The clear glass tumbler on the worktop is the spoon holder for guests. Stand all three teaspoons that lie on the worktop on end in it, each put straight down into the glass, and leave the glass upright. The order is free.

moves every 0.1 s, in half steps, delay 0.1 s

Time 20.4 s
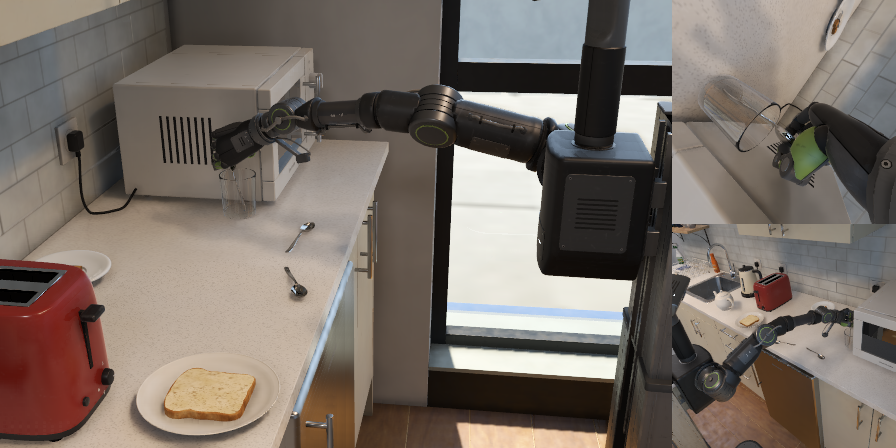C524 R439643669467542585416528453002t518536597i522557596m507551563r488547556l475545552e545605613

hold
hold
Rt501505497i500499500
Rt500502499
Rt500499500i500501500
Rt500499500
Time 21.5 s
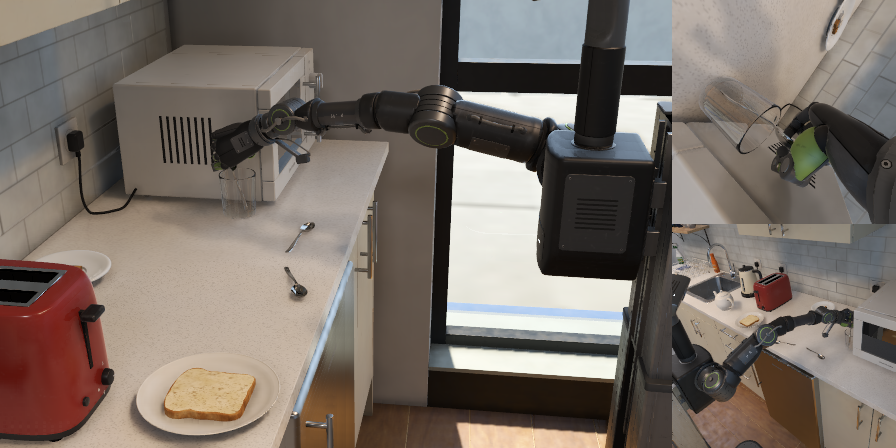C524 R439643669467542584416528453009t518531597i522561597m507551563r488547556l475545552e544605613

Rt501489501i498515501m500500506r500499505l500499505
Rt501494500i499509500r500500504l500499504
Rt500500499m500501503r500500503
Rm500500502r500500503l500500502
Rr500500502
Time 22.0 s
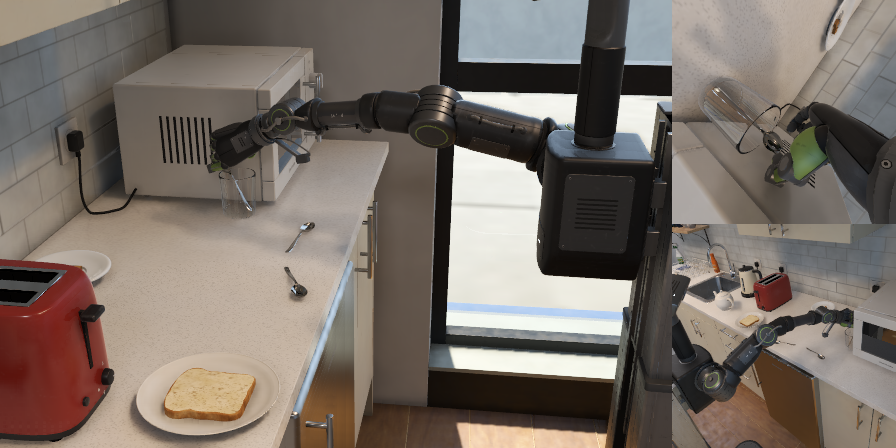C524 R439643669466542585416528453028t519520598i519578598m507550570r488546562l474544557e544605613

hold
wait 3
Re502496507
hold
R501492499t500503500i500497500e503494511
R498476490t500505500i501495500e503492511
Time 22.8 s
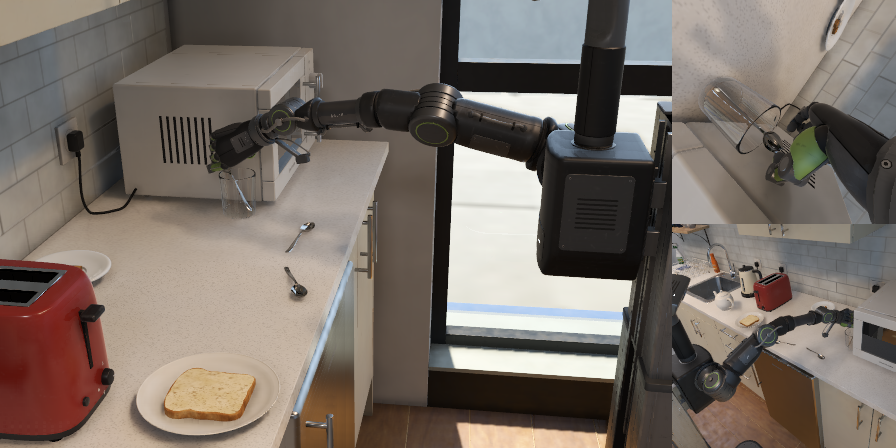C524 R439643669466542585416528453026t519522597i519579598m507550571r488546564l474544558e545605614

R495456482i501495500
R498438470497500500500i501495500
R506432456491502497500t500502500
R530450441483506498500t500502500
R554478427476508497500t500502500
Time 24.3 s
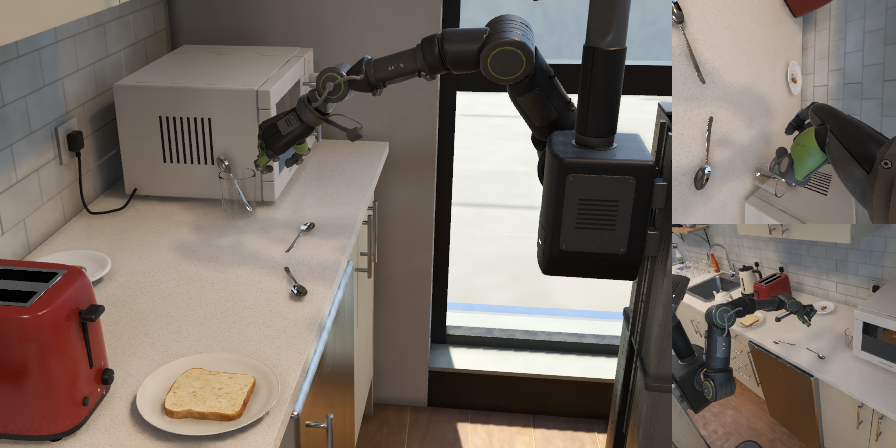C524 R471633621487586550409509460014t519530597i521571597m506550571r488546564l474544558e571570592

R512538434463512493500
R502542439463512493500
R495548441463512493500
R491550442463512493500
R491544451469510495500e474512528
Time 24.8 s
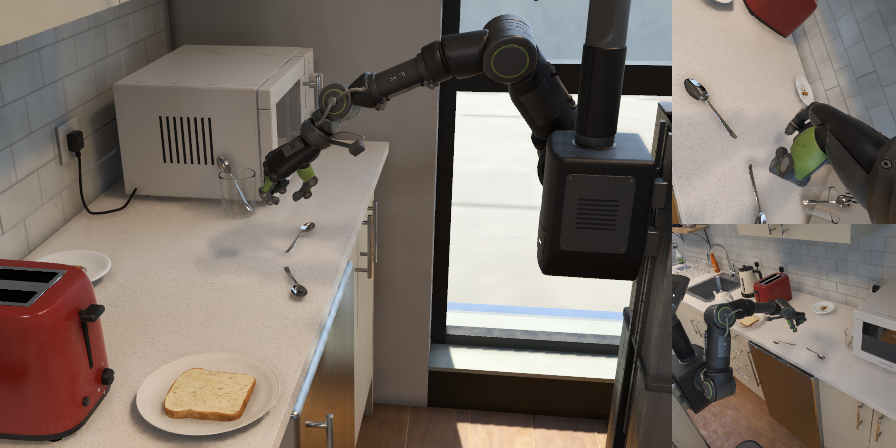C524 R474644603496598519405503468015t519530597i521571597m506550571r488546564l474544558e570571592

R493536461473508497500
R496520477484506499500
hold
hold
R503498497500500500500
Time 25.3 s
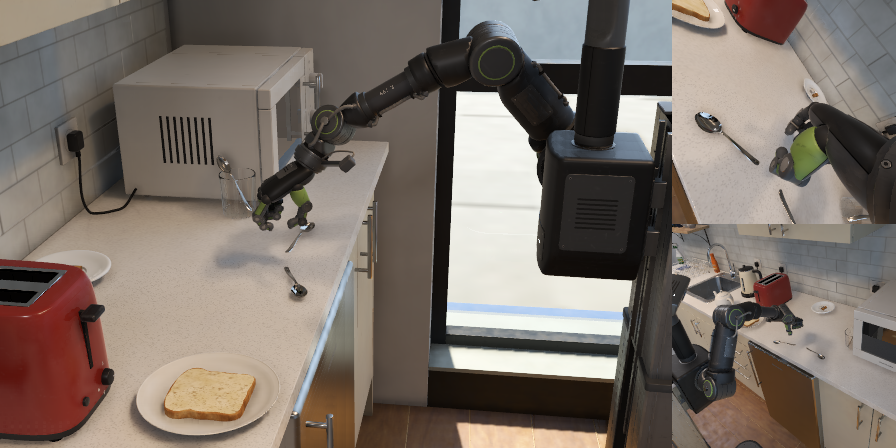C524 R472652594500600500403500474015t519530597i521571597m506550571r488546564l474544558e566573597

R501500499
R505512491
R511530483
R516546474
R519556471500498500500
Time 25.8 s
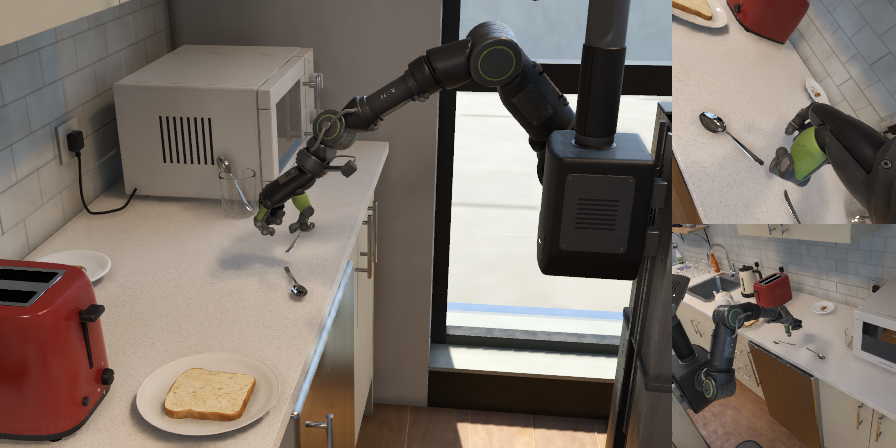C524 R473655592500600500403500474015t519530597i521571597m506550571r488546564l474544558e565574596

R518560475
R511556485
R504546493
R504540496
R501530499
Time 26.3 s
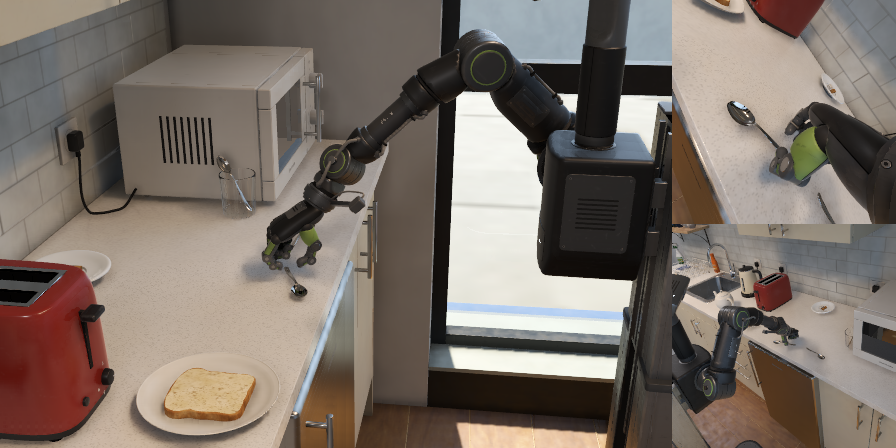C524 R476670587500600500404500474015t519530597i521571597m506550571r488546564l474544558e561577599

R501518499
R501508499
hold
hold
Rt499504501i500496500
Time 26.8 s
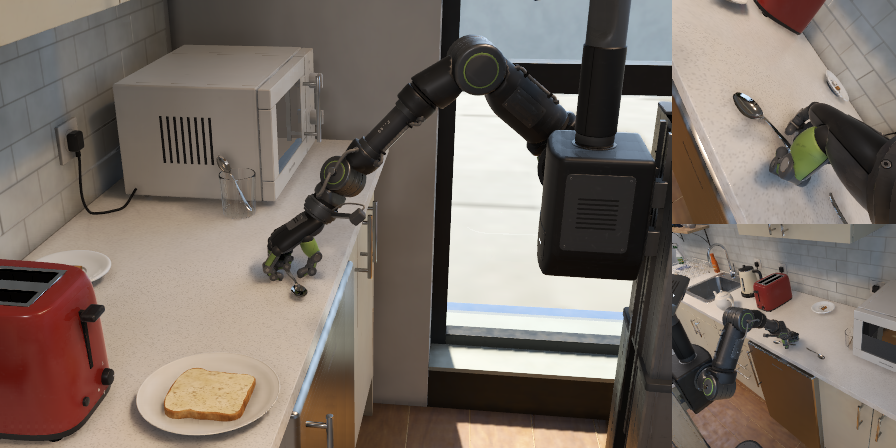C524 R476674587500600500404500474014t519530597i521571597m506550571r488546564l474544558e559579601

hold
Rt500504501i501495500
Ri500495500
Rt500502500i500495499
Rt500502500i501495499
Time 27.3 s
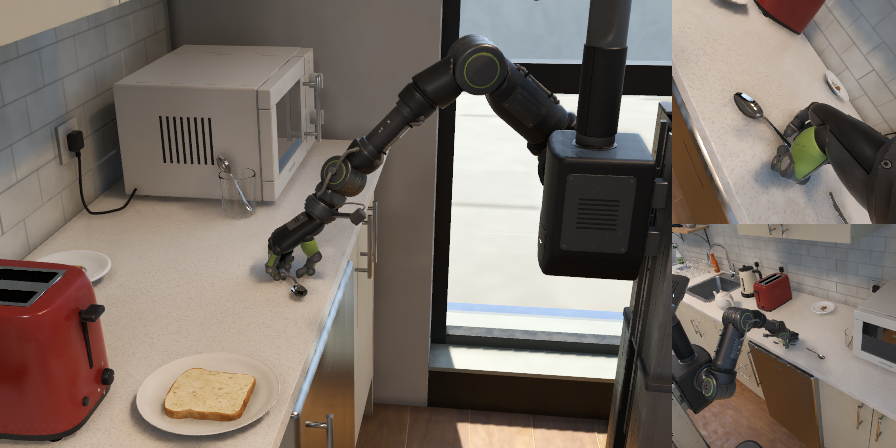C524 R477674587500600500404500474008t518534597i521565597m506550571r488546564l474544558e559579601

Rt500502501i501495499
Rt500503501i501495499
Ri501495499
Rt500503501
Rt500503500
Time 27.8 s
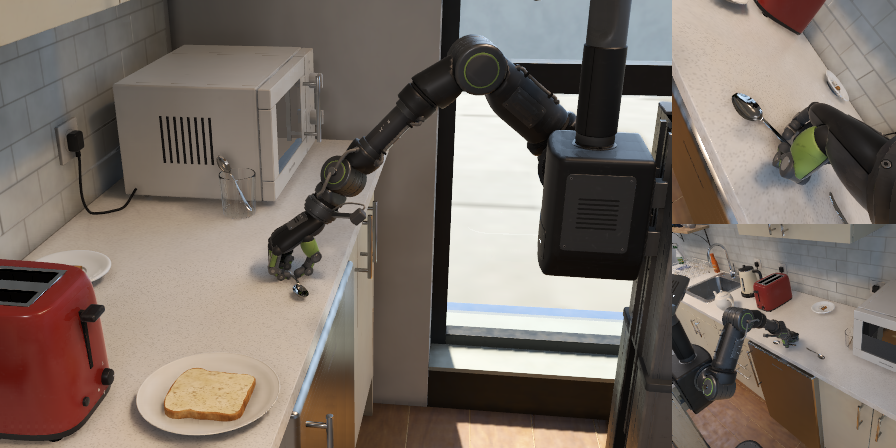C524 R477674587500600500404500474001t519537597i522558596m506550571r488546564l474544558e559579601

Rt500500499i500499499m500500499r500500499l500500499
Rt500502499i500497498m500500497r500500498l500500498
hold
R501500499t500503499m500500497r500500498l501500498
R501492499m500500497r500500498l501500498e503496503
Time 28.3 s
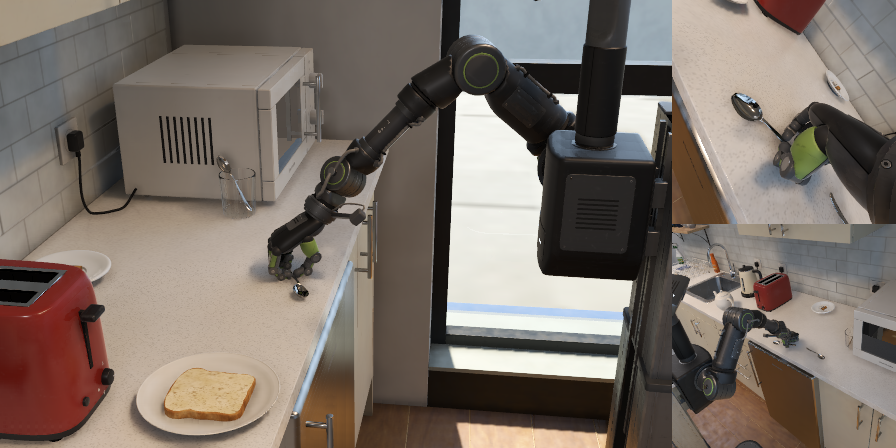C524 R476675587500600500404500474000t519538596i522557595m506550568r488546562l474544557e559579601

R501482499r500500498e508492500
R501474499t501503499i501497499m500500497r500500498l500500498
R501466499r500500498l500500498
R501452499t501503500m500500498r500500498
R501440499t501503499m500500498r500500498l500500498
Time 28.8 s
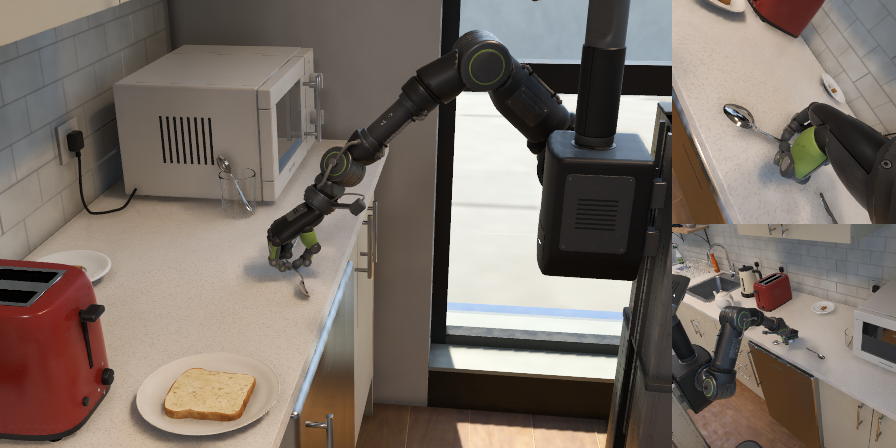C524 R476669587500600500404500474000t519539596i523555595m506550564r488546559l475544554e561577599

R501434499i500497499r500500498
R501438499t500504498i500497498
R501448499r500501499l500501500e519486488
R501464499
R500482500
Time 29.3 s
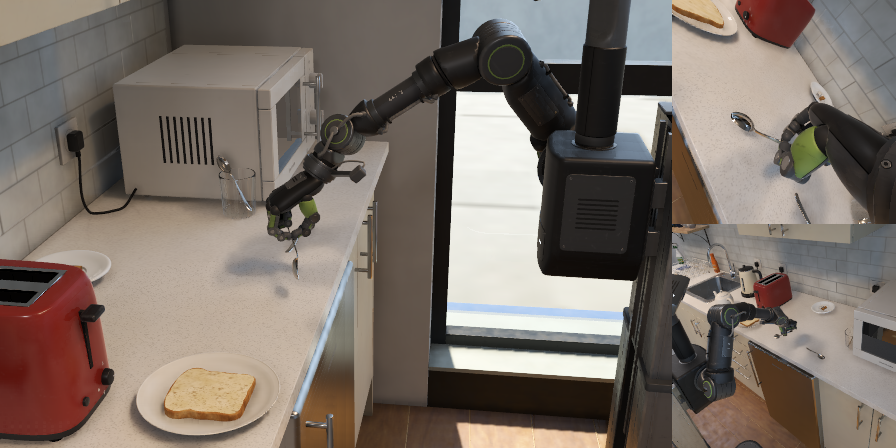C524 R477654587500600500404500474000t519539596i523555595m506550563r488547557l475545552e568572593

hold
hold
R501498499
R499490504501500501500
R494472519507496504500
R486450536514494508500
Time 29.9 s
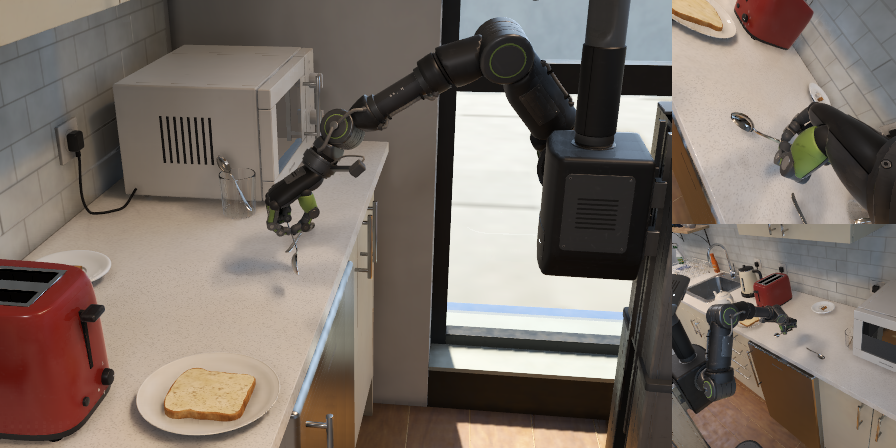C524 R476652588500600500404500474000t518539596i523555595m506550563r488547557l475545552e569572593

R481432550519492509500
R477420560523490511500e509494505
R477416563526490510500e505494513
R475416565524490512500e503496514
R474416563524490512500e498498517
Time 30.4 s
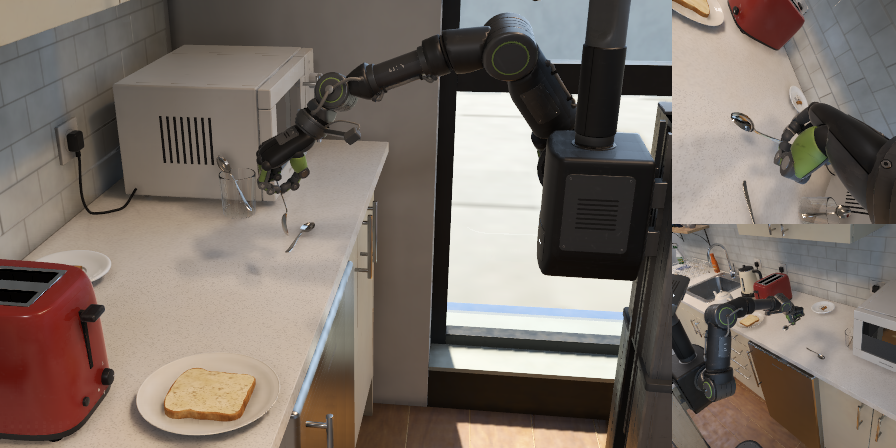C524 R471635602491598518406498466000t518539596i523555595m506550563r488547557l475545552e571570594

R473420565524488512500e492500520
R471424569524488512500e488504524
R470434573524488512500e481510520
R466442580529488513500e474516522
R463456583530488515500e470520527
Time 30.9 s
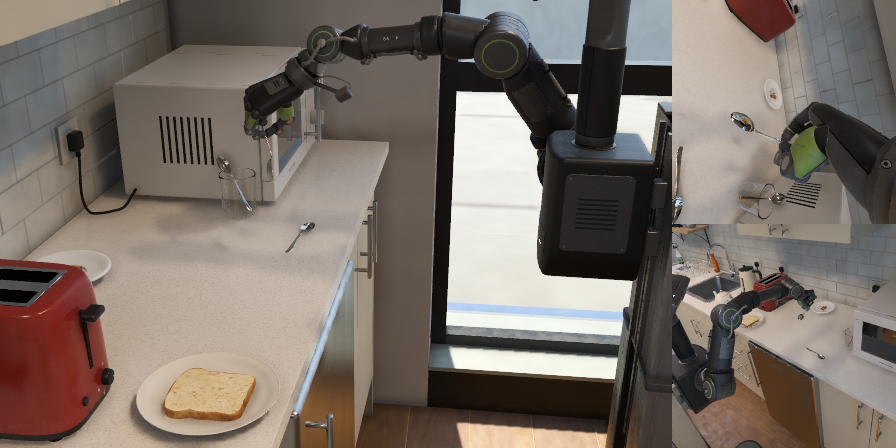C524 R463614621478590537411497455000t518539596i523555595m506550563r488547557l475545552e569571599

R459476588529488513500e466526531
R456494591527488515500e463532537
R456516591527488515500e463536542
R458532589526488513500
R458542586526490513500
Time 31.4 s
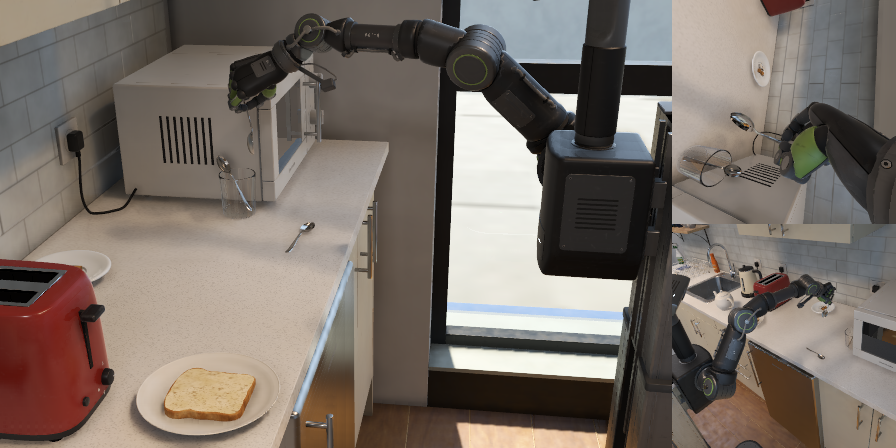C524 R451609645463575555417500445000t518539596i523555595m506550563r488547557l475545552e559578609

R460542581523490513500
R467536568520492511500
R478524547514494508500
R491510522
hold
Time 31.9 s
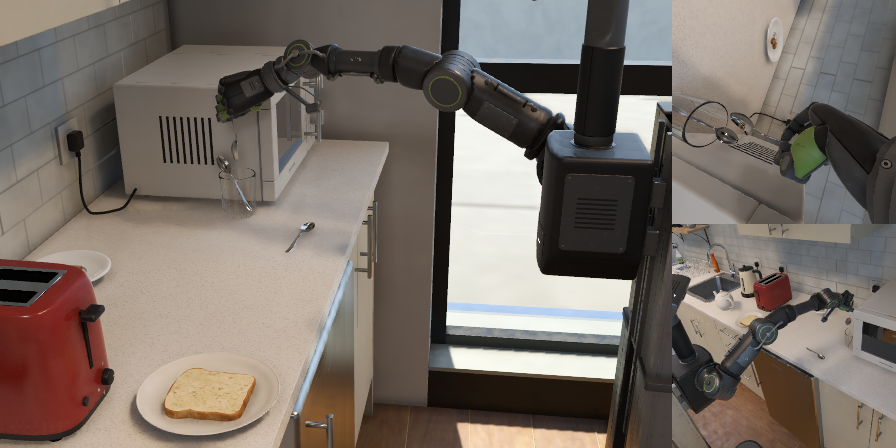C524 R441619666452560564421504438000t518539596i523555595m506550563r488547557l475545552e552592622

hold
hold
hold
hold
R501498496
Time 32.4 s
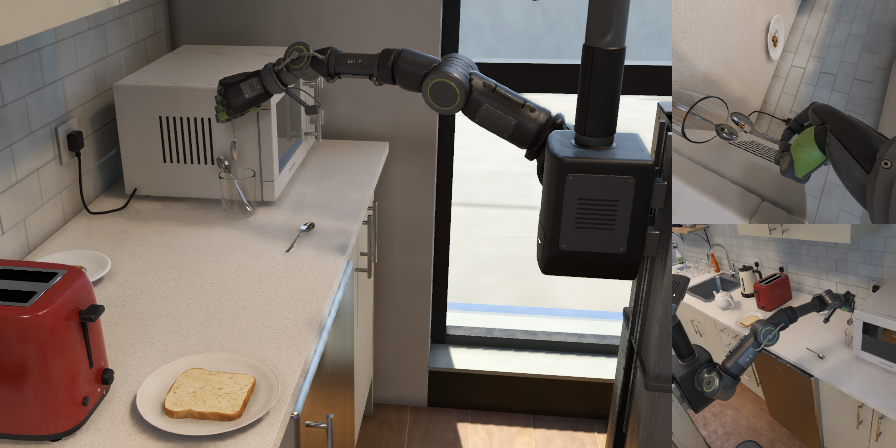C524 R441619666452559565422503438000t518539596i523555595m506550563r488547557l475545552e552593623

hold
Rt501505498i500498499
hold
hold
R501512499
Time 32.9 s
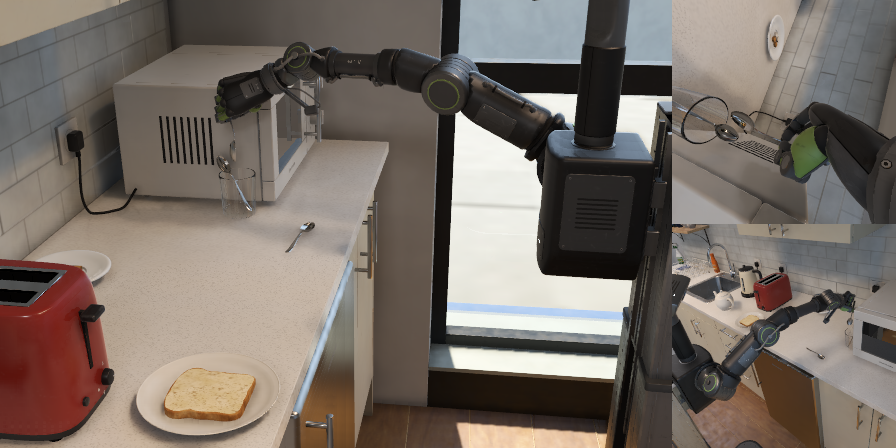C524 R441620666452559565422503438000t519540597i522555595m506550563r488547557l475545552e552593623

R501530501501500501500
R500546503503500500500
R499554501503500497500
R497560500500500494500
R497558497500500494500
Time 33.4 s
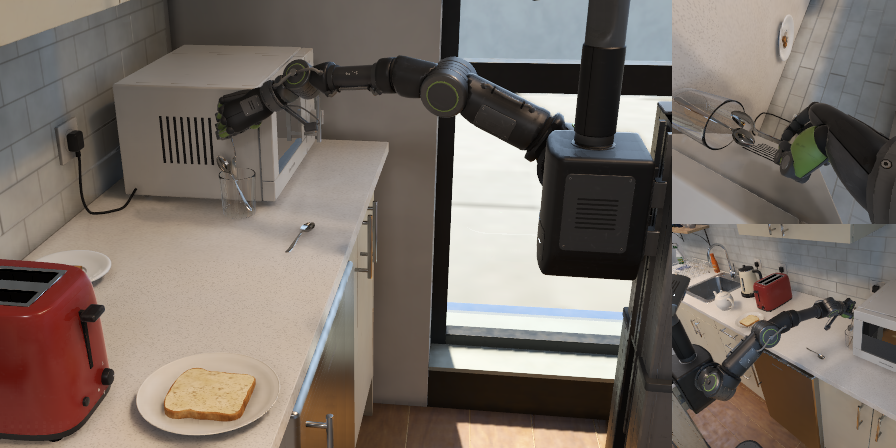C524 R440630667452559565422505438000t519540597i522556596m506550563r488547557l475545552e551594623

R497558497500500494500
R497556497497500494500
R499544499498500496500
R500534500500500497500
R501520499
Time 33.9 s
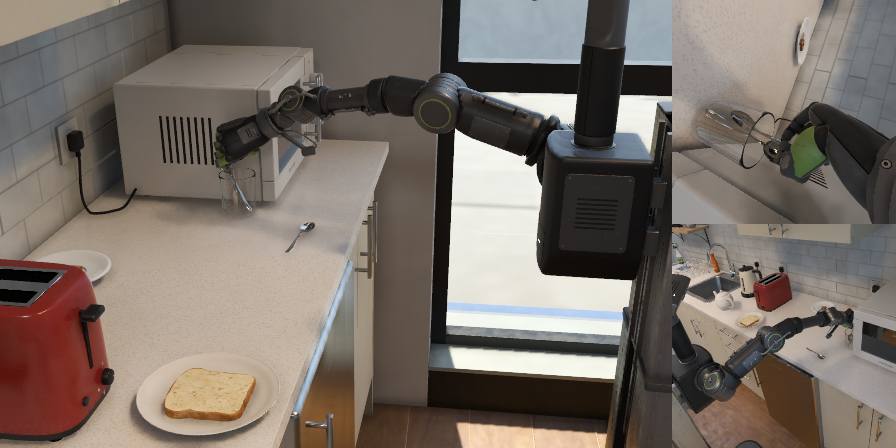C524 R439645667455562565422508438000t519540597i522556596m506550563r488547557l475545552e548602624

R501512499500500497500
hold
hold
R503498497
hold
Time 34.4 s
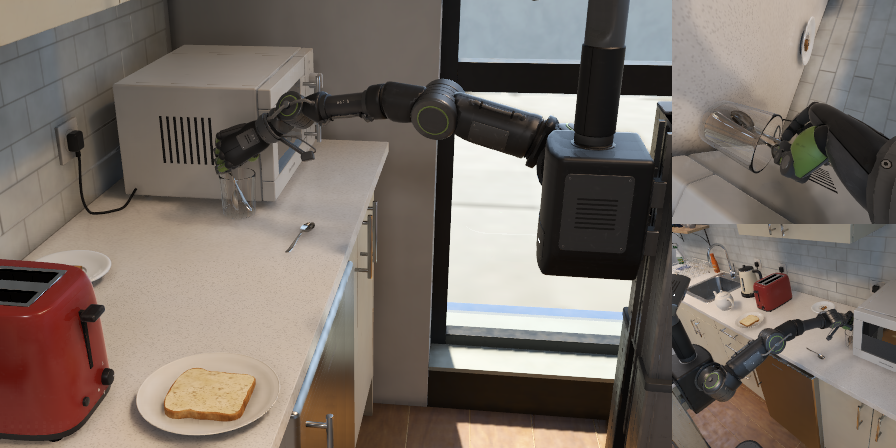C524 R439648667456563565422509438000t519540597i522556596m506550563r488547557l475545552e547605624

Rt501503498
Rt500501499i500499499
Rt500499500i500501500
Rt500498500
Rt500498500i500502501
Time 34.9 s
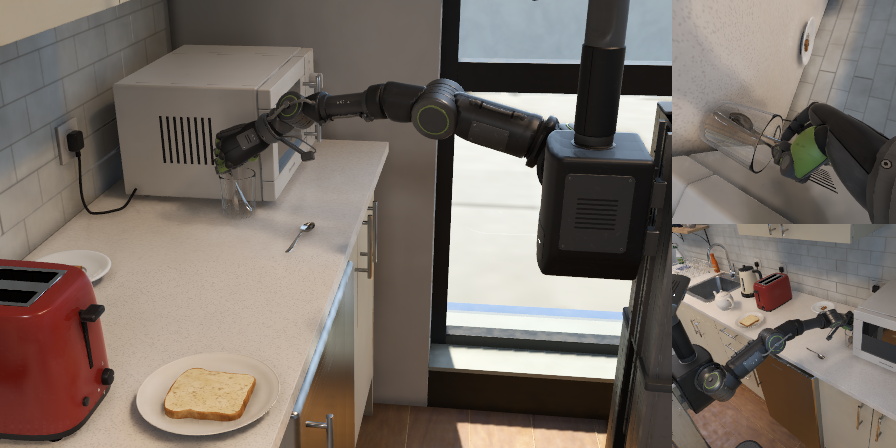C524 R439648667456563565422509438000t519540597i522556596m506550563r488547557l475545552e547605624

Rt500497500i499503501
Rt500492500i498510502m500500504r500500502l500500501
Rt500489501i498513501m500500505r500500503l500500503
Rt500492502m500500502r500500503l500499503
Rt500497500m500500504r500500503l499499502
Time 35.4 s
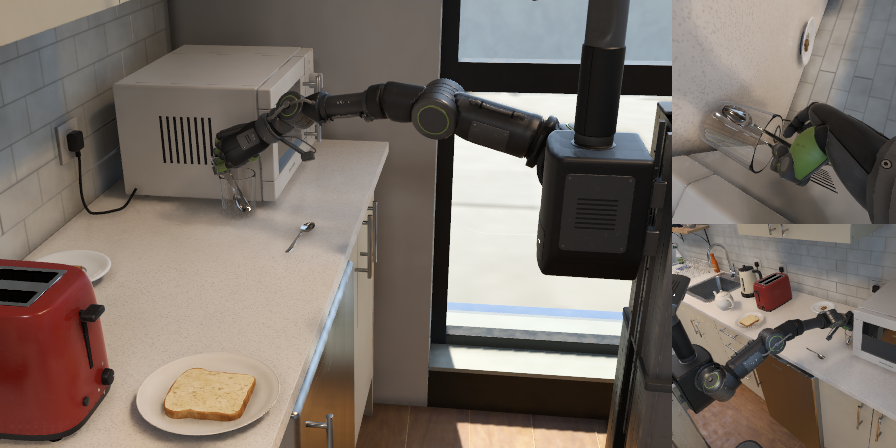C524 R439648667456563565422509438012t518530597i521567597m506550566r488547559l475545554e547605624

Rt500501500m500500504l500500501
Rr500499503l500500503
hold
hold
hold
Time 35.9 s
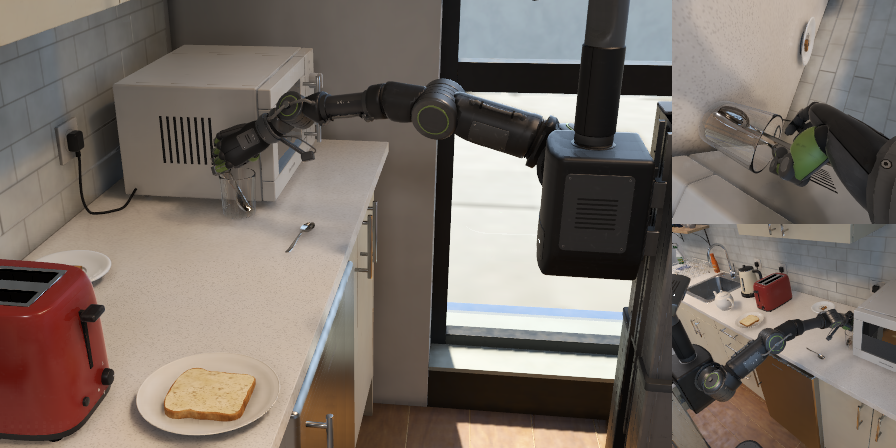C524 R439648667456563565422509438014t519530598i520571597m506550570r488546563l474544558e547605624

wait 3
R505478494t500494500i499506501
R508456491t500492500i499508500
R516436485496504502500e515452492
R525432479490510502500
R532448475483516501500
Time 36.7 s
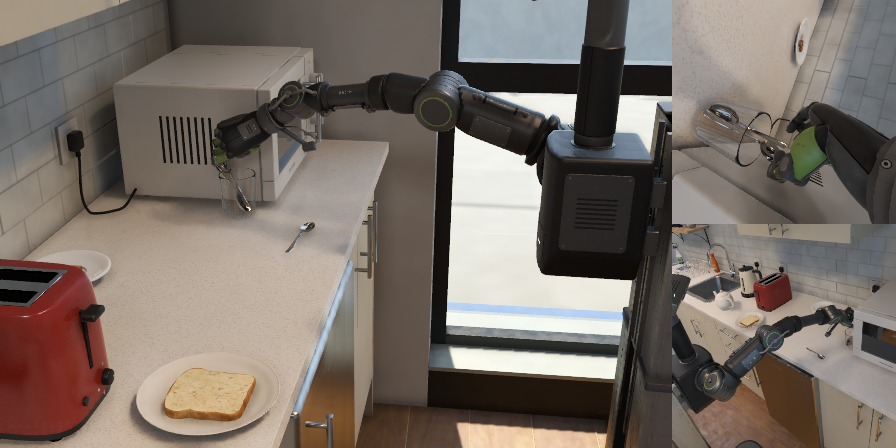C524 R441640666457563564421509439024t519524598i519577598m506550570r488546563l474544558e549599623

R537472475476522499500
R539488479474526498500
R539492479476526499500
R540494477475526501500
R540496477475526501500
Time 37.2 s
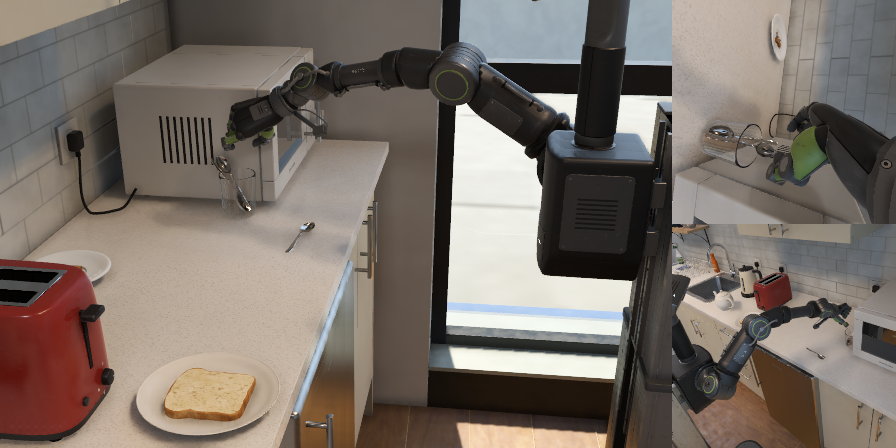C524 R450633660468575558411498455026t519522598i519579597m506550570r488546563l474544558e555585615

R542498479474526498500
R540502480474524498500
R539506479475524501500
R540510477475526501500
R540514477476526499500e518482475
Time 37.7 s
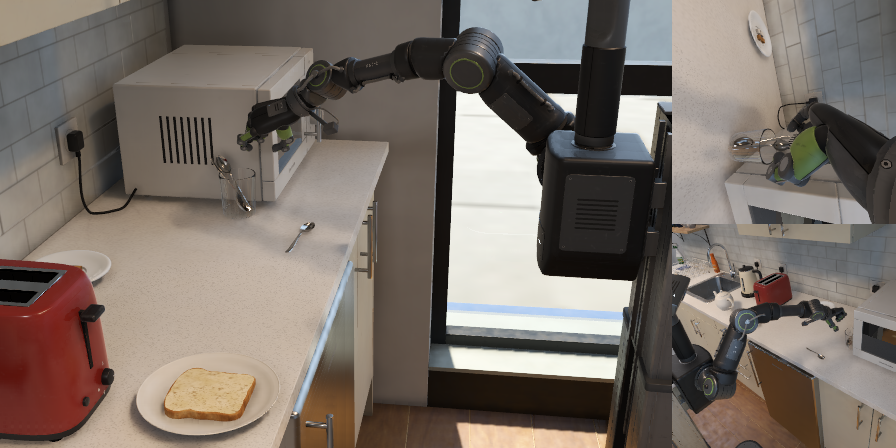C524 R461634655480587544403489478026t519522598i519579597m506550570r488546563l474544558e560578607

R540518477476524499500
R540524477474524498500
R540528477473526500500
R537532477476526499500
R537536477476524499500
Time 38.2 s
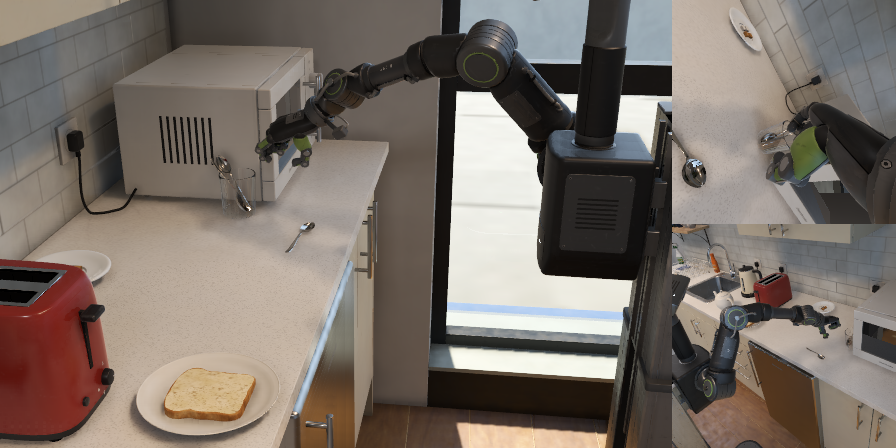C524 R471640649488596526401486505026t519522598i519579597m506550570r488546563l474544558e564574600

R540538477475524501500
R539538479475524501500
R533530482479520499500
R525524485483516498500
R515512490490510499500
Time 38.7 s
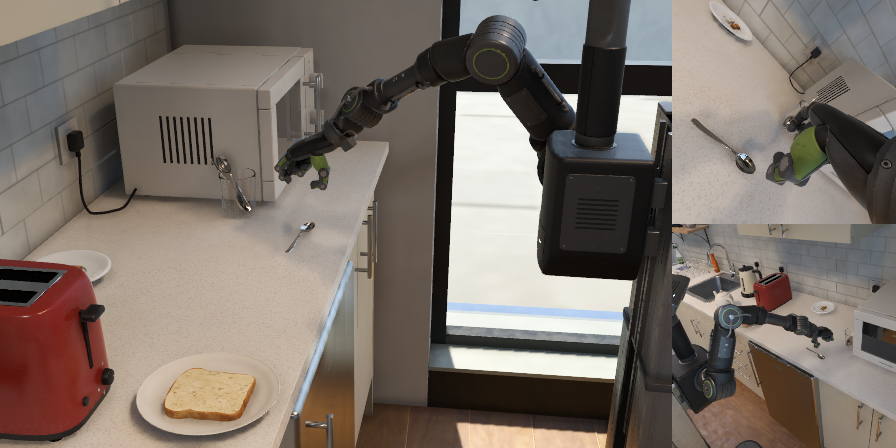C524 R481650643491599507405489529026t519522598i519579597m506550570r488546563l474544558e567572598

R507504496
hold
hold
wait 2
R499498499
hold
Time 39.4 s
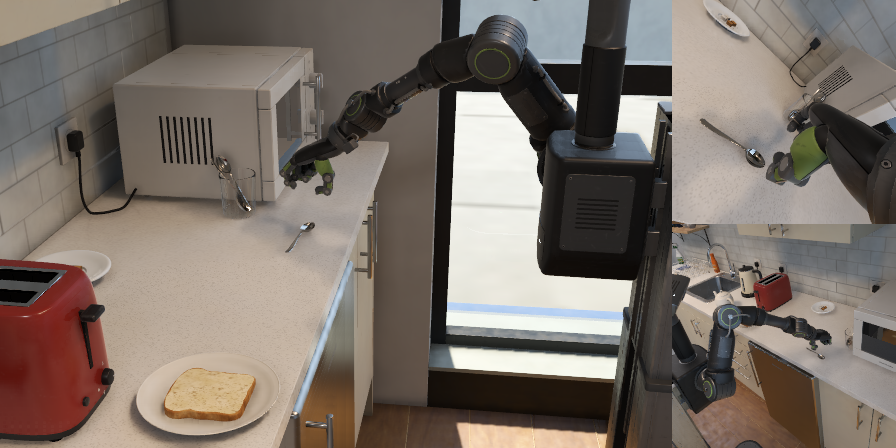C524 R483652642492600503406491534026t519522598i519579597m506550570r488546563l474544558e567572597

hold
hold
R503518497e498498520
R501538499e494498536
R500554500e490504551
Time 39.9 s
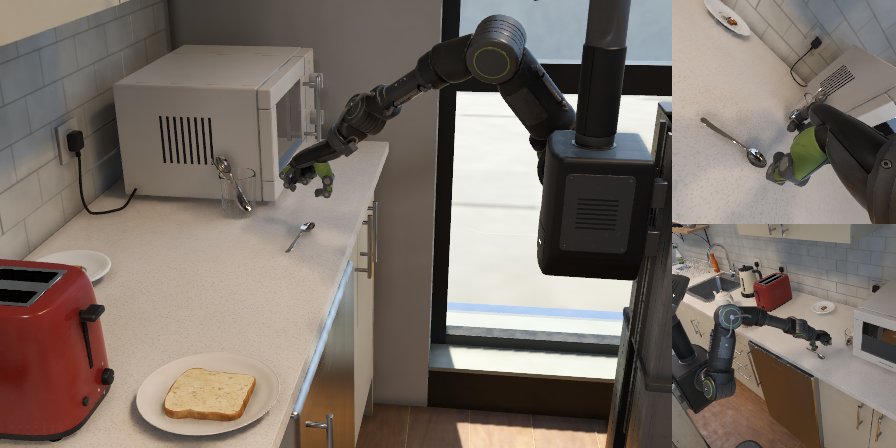C524 R482655642492600503406491534026t519522598i519579597m506550570r488546563l474544558e567572598

R499560499e491506565
R500558497e494510577
R500548497
R501540499
R501532499
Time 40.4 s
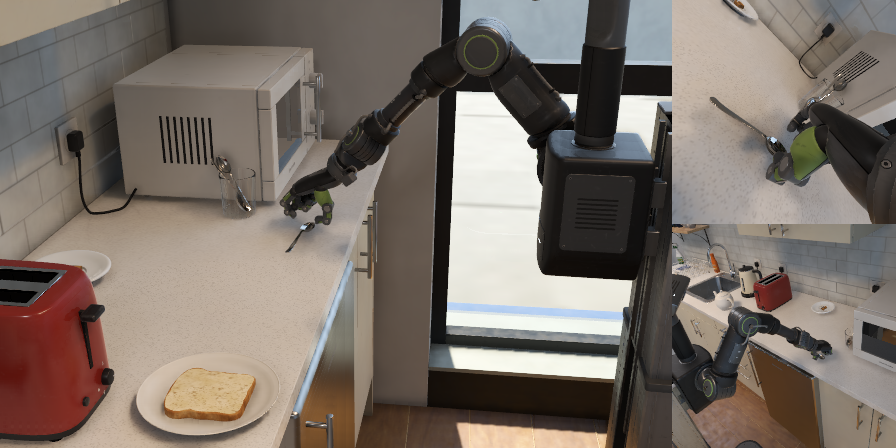C524 R482670642492600503406491534026t519522598i519579597m506550570r488546563l474544558e565574615

R500522497
R500514497
hold
hold
R500504497
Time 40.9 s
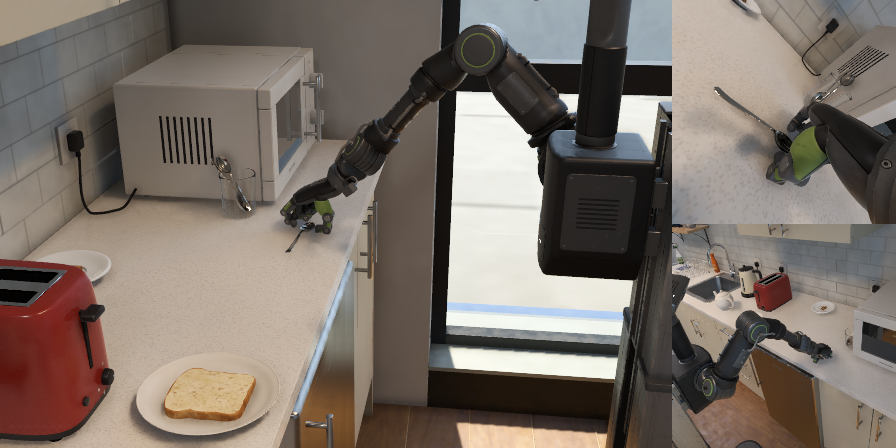C524 R482674642492600503406491533025t518523597i519579597m506550570r488546563l474544558e565577624

hold
Rt500502500i500497500
Rt500504500i501495500
hold
Rt500504501i500495500
Ri500495500
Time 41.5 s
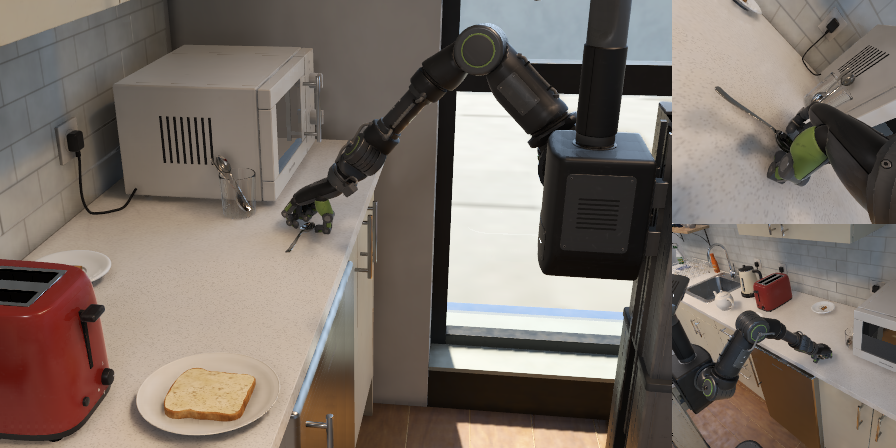C524 R482674642492600503406491533021t518524597i520574597m506550570r488546563l474544558e565577624

Ri500495500
R499504499t500503501i500495500
Rt500503500i501495499
Rt501500500i500499499
Rt500502499i500498499m500500499r500500499l500500499
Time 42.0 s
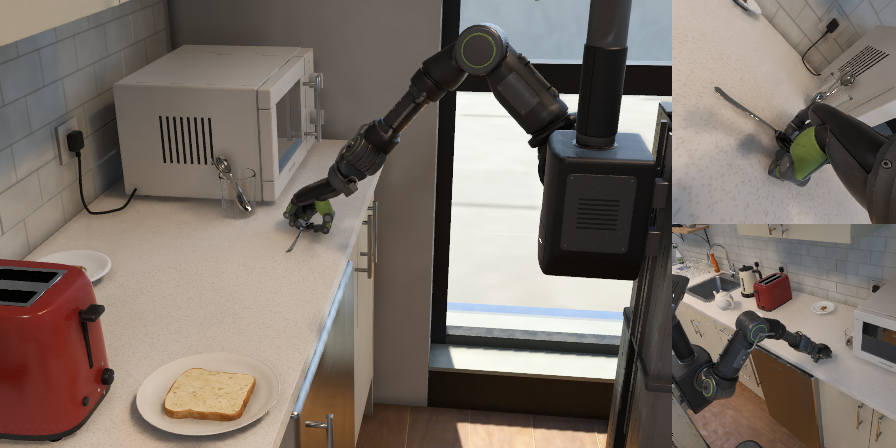C524 R482674642492600503406491533016t518527597i521568597m506550570r488546563l474544558e565577624

R499502499t500502499i500497499m500500497r500500498l500500498
R500496497t500503500
R500488497t500503500i500497499m500500497r500500498l500500498
R500480497t500503500i500497499m500500497r500500498l500500498
R501474499t500503499i500496499r500500498
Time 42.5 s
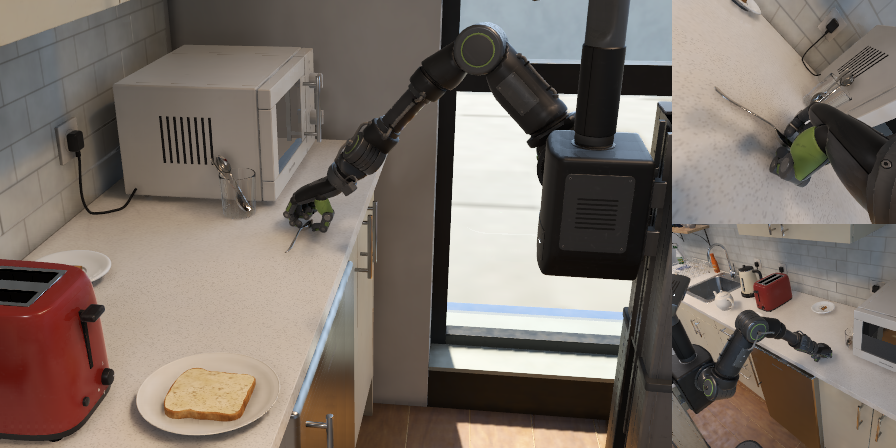C524 R482673642492600503406492533011t519530596i521566596m507550567r488546561l474544556e565576623

R503462497m500500497r500500498l500500498
R501450499t500503500i500497500r500500498
R500450497l500500498
R500458497t500503500i500497499r500501499
R501476499t500503499l500501499
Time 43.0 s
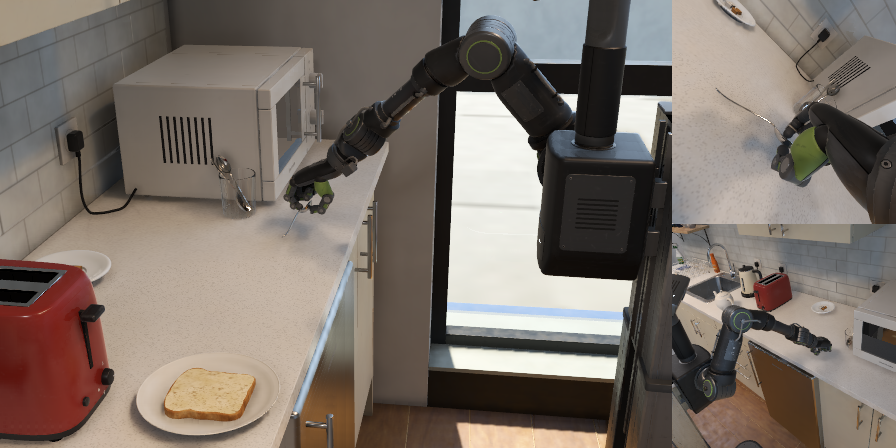C524 R482662642492600503406491533007t519533597i521563597m507550564r488546558l474544553e565573607

Rt501504499i501496498r500501499
hold
hold
R493484502510498504500t500504498
R483466509519494506500m500500499
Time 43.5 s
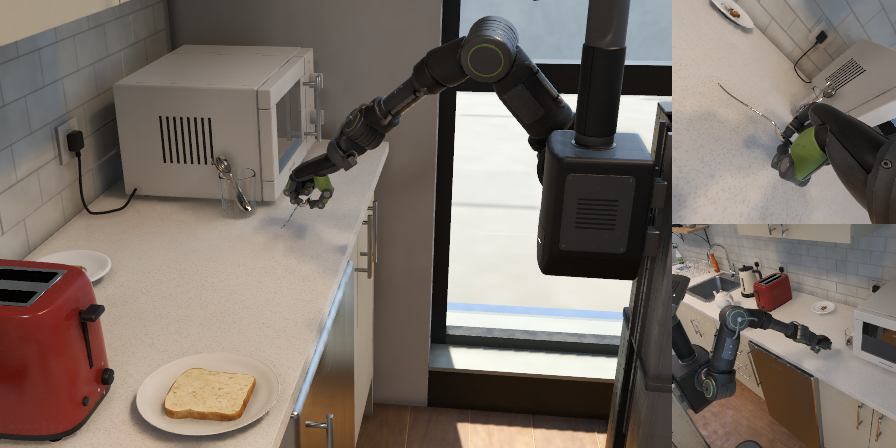C524 R482660642492600504406491533006t519534597i522562597m507550564r488547557l474545552e565573603

R474448516527492512500
R468438520533492514500
R467434521535492516500
R465432522535492516500
R465432522534492513500
